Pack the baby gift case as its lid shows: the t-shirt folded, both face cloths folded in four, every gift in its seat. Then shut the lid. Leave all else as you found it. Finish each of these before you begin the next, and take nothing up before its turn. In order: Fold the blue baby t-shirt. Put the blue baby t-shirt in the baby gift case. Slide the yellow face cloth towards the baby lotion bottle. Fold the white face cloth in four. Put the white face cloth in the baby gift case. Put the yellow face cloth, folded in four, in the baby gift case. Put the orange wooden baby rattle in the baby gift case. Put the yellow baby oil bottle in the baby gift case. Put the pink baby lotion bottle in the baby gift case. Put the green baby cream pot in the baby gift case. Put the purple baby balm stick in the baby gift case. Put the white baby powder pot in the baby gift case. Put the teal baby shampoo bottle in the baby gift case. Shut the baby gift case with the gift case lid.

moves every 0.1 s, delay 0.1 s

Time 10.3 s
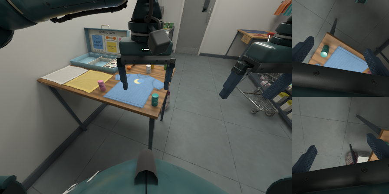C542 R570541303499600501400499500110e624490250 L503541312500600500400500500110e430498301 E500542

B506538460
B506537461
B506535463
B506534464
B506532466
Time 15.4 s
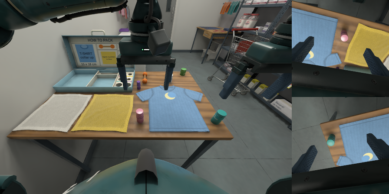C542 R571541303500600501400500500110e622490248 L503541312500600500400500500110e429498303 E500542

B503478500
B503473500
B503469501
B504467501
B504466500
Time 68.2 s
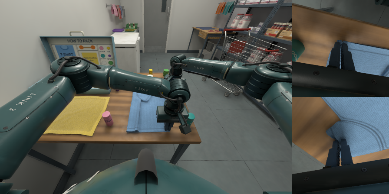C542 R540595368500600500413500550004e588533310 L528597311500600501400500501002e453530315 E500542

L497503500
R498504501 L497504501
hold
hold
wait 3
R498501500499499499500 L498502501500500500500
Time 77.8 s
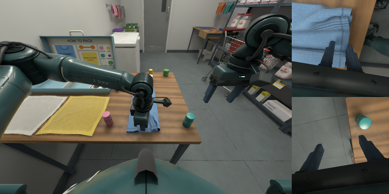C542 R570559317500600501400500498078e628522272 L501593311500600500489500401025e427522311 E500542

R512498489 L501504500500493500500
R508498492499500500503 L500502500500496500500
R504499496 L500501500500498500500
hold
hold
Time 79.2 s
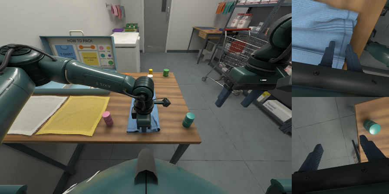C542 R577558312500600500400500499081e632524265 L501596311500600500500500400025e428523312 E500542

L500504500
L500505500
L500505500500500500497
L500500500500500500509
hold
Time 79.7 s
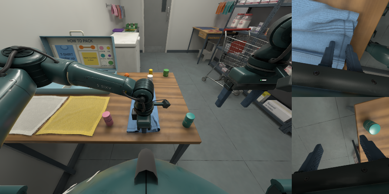C542 R577558312500600500400500499081e632524265 L502597311500600500500500400025e428524312 E500542

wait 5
L500501500
L500502500
hold
L499503500500500500495
hold
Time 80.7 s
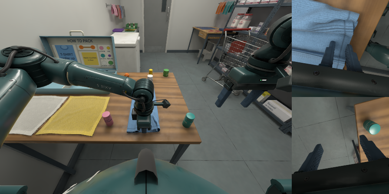C542 R577558312500600500400500499081e632524265 L502597311500600500500500400024e428524312 E500542

L500503501500500500494
L500503502
L499503502500500500495
L499503502
L500503502500500500497
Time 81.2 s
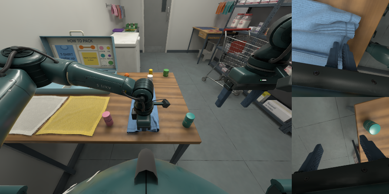C542 R577558312500600500400500499081e632524265 L501597311500600500500500400010e428524312 E500542

L500502502
L499503502500500500495
L499503502
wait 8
L499501501
L499499502500500501510
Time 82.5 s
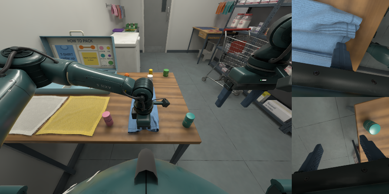C542 R577558312500600500400500499081e632524265 L501597312500600500500500400000e428524312 E500542

L500497502500500501508
L500496502500500500518
L500496503
L500497504500500500525
L500499505
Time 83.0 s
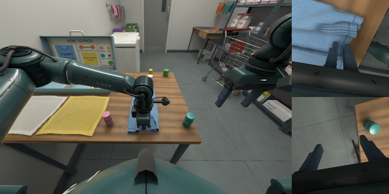C542 R577558312500600500400500499081e632524265 L501596313500600500500500400018e428523312 E500542

L500500505500500500514
L500501504
L500502503
L500503501
L500503500
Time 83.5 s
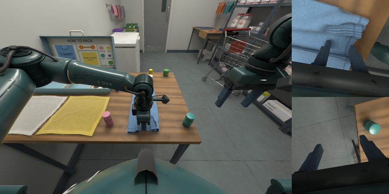C542 R577558312500600500400500499081e632524265 L501596315500600500500500400041e428524312 E500542

L500502500
hold
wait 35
L500501501
hold
L501500502
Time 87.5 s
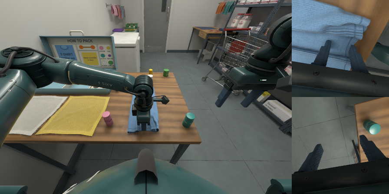C542 R577558312500600500400500499081e632524265 L501597315500600500500500400041e428524312 E500542

L501500502501500500500
hold
hold
hold
L500501500
L500503500
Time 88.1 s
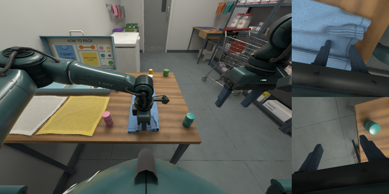C542 R577558312500600500400500499081e632524265 L502597316500600501500501400041e428524312 E500542

L500504500
L500504500
L500505500
hold
L500504500500500500497
hold
L500504501
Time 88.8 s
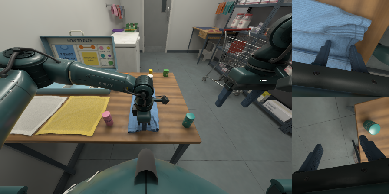C542 R577558312500600500400500499081e632524265 L502597316500600500500500400038e428525312 E500542

hold
L500503501500500500495
hold
L499504501
hold
L499504501501500500496
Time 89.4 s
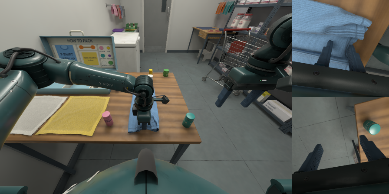C542 R577558312500600500400500499081e632524265 L502597316500600500500500400033e428525312 E500542

hold
L499504501500500500497
hold
L499504501500500501497
hold
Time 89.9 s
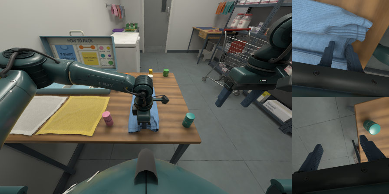C542 R577558312500600500400500499081e632524265 L502597316501600500500500400027e428525312 E500542

hold
hold
L499503501500500500496
hold
L500504500500500500497
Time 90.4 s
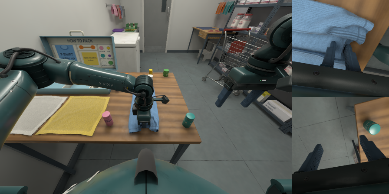C542 R577558312500600500400500499081e632524265 L502597316500600500500500400020e428525312 E500542

hold
L499504500500500500497
hold
hold
hold
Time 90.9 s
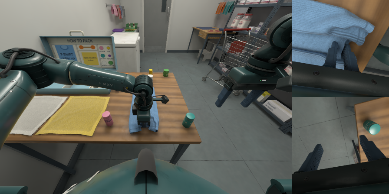C542 R577558312500600500400500499081e632524265 L502597316500600500500500400015e428525312 E500542

L499504501500500501496
hold
L500504501500500500497
hold
L499504500500500500497
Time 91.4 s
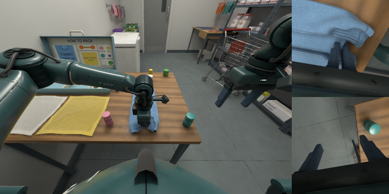C542 R577558312500600500400500499081e632524265 L502597317500600500500500400007e428525312 E500542

hold
L499504501
hold
hold
L499504500500500501490
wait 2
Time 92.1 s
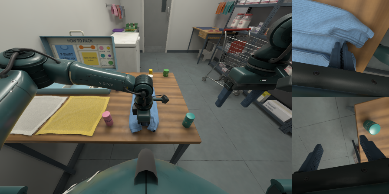C542 R577558312500600500400500499081e632524265 L502597317500600500500500400003e428525312 E500542

L499504500500500500500
hold
hold
L499505501
hold
L499504500
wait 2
L499502500
L499499499
L499495497
L499491495
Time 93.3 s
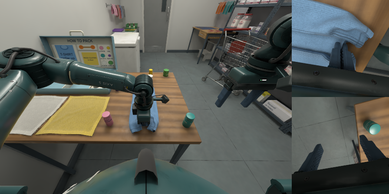C542 R577558312500600500400500499081e632524265 L501597316500600500500500400003e428525312 E500542

L500487493
L500484490
L500483488
L500483487
L500483485
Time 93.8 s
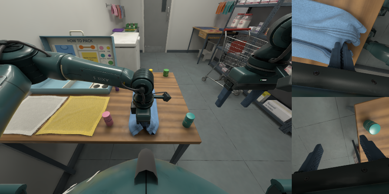C542 R577558312500600500400500499081e632524265 L501589312500600500500500400003e427521311 E500542

L500484484
L500485484
L500485485
L500483486
L500482487
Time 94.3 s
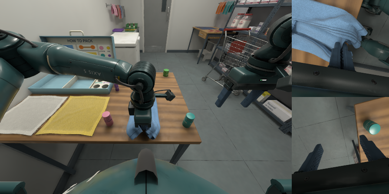C542 R577558312500600500400500499081e632524265 L501580303500600500500500400003e427516310 E500542

L501482489
L500483491
L500485494
L500488496
L500491497
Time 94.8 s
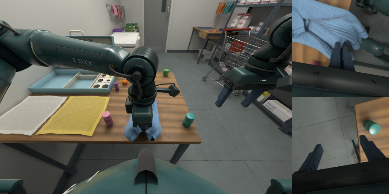C542 R577558312500600500400500499081e632524265 L501571299500600500500500400003e427511308 E500542

L500494498
hold
hold
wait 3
R497501502
R493502504
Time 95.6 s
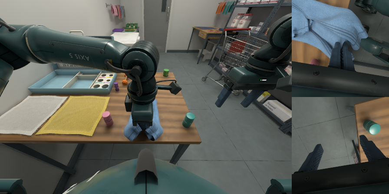C542 R577558312500600500400500499081e632524265 L501569298500600500500500400003e427509308 E500542

R488504507
R483506511
R478508514
R473510517
R469511519
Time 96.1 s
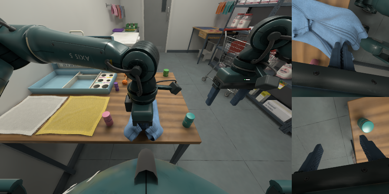C542 R569560316500600500400500499081e628523273 L501569298500600500500500400003e427509308 E500542

R468511520501500500503
R468511520e478495528
R468511520e476494527
R467510520
R468511520
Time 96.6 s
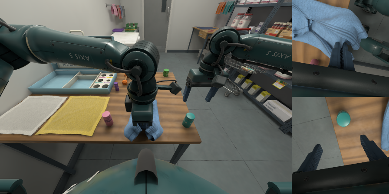C542 R552566327500600500400500499084e616520289 L501569298500600500500500400003e427509308 E500542

R468512520
R468511519501500500503
R467511518
R466512517
R466513516
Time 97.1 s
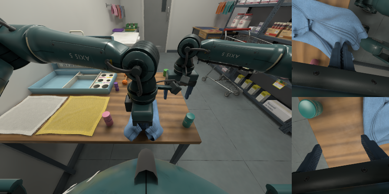C542 R535572337500600500400500500087e601521302 L501569298500600500500500400003e427509308 E500542

R466512514
R466512513
R465513512
R466513512
R467514511e467505509
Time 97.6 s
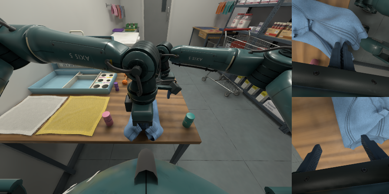C542 R516579344500600500400500500087e583525311 L501569298500600500500500400003e427509308 E500542

R472516509e470504507
R477518508e476508505
R484518506
R488515504
R494512501
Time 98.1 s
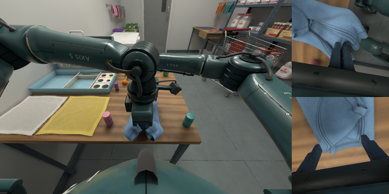C542 R502588349500600500400500500087e568529314 L501570298500600500500500400003e427509308 E500542

R498509500
R500505500
hold
hold
hold
R500501500
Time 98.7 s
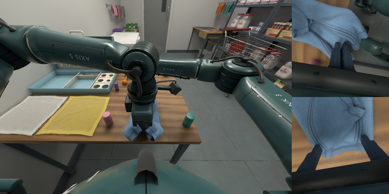C542 R500591349500600500400500500087e567531314 L501570298500600500500500400003e427509308 E500542

R500502500
R500503500
R500503500500500500497
R500504500
R500504500
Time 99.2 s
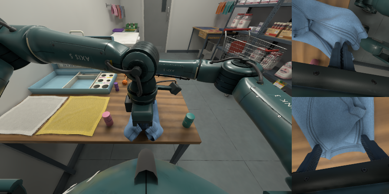C542 R500593350500600500400500500084e567532315 L501570298500600500500500400003e427509308 E500542

R500504500
R500504500
R500504500
R500504500
R500504500500500500503
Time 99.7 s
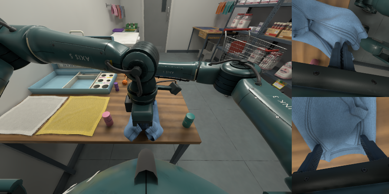C542 R500595350500600500400500500084e567533315 L501570298500600500500500400003e427509308 E500542

R500505500
R500500500500500500497
hold
hold
hold
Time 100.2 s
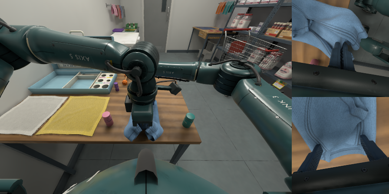C542 R500595350500600500400500500084e567533315 L501570298500600500500500400003e427509308 E500542

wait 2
R501500501500500500503 L500501500
L500504500
R500501502 L500507500
R500501503500500500497 L500509501
R500501504 L500512501
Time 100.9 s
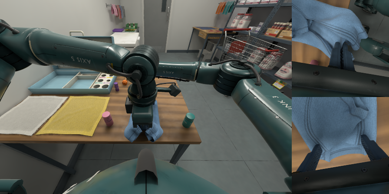C542 R500595350500600500400500500087e567533315 L501572298500600500500500400003e427510308 E500542

R500501505 L500514501
R500501505 L500515501
R500501505 L500515500
R500501505500500499500 L500515501
R500501505500500499503 L500515501
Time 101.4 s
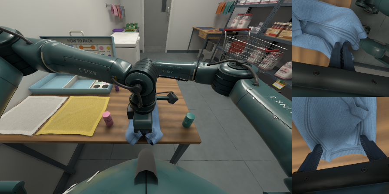C542 R500595353500600500400500500084e565533315 L501579298500600500500500400003e427514309 E500542

R500501505 L500515501
R501501505 L500514501
R501501506500500500497 L500515501
R500501506 L500515500
R500501506 L500515500
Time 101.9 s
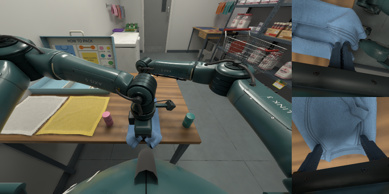C542 R500595356500600500400500500084e563534315 L501587299500600500500500400003e428518311 E500542

R500501506 L500514501
R500501507 L500514503
R500501508 L500512505
R500501510500500500503 L500511507
R501501511 L500508509
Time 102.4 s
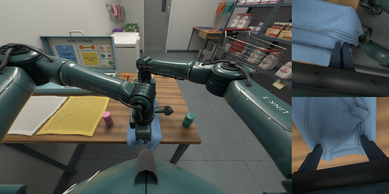C542 R500595359500600500400500500084e561534315 L501594300500600500500500400003e429522312 E500542

R501501511 L499506510
R500501510500501500497 L499505509
R500501508 L500504507
R500501506 L501502505
hold
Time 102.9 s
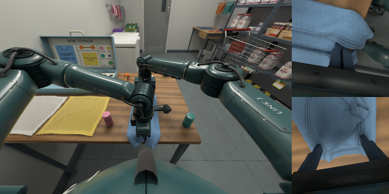C542 R500595364500600499400500500084e557535315 L501597305500600500500500400003e428525312 E500542

L500501501
hold
R500501501501500499503
hold
hold
R500501500500500500497
